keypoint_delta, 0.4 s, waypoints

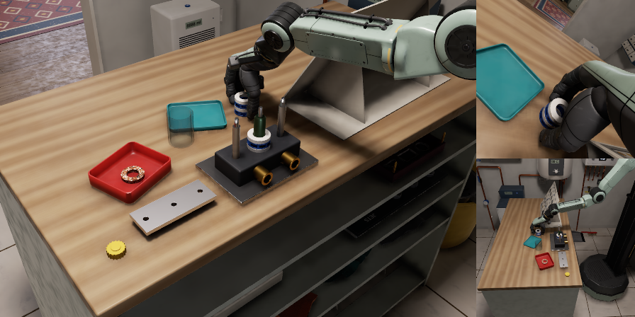R 27 608 967, 0 100 0, -41 0 91, 53, tips 19 20 148, 31 92 150, 8 92 150, -13 49 80. Camera 628, 1 62 79, 100 -2 0

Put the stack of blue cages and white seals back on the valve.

R502502499497502505500500497t500502500i500498500m500498500r500500499
